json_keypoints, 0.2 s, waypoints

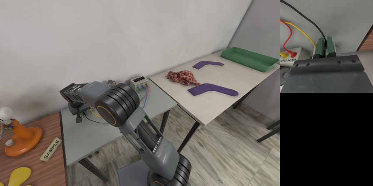R 509 312 53, 11 2 -99, -19 98 0, 10. Base. Camera 18 137 589, 68 -26 -68, -36 -93 0
{"arm": {"points": [496.1, 309.6, 172.6, 511.9, 297.7, 53.3, 506.1, 327.1, 53.3]}, "base": [0.0, 0.0, 0.000]}

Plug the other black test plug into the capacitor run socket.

{"arm": {"points": [497.1, 310.1, 171.5, 512.2, 303.3, 52.2, 508.3, 322.9, 52.3]}, "base": [0.1, 0.0, 0.000]}
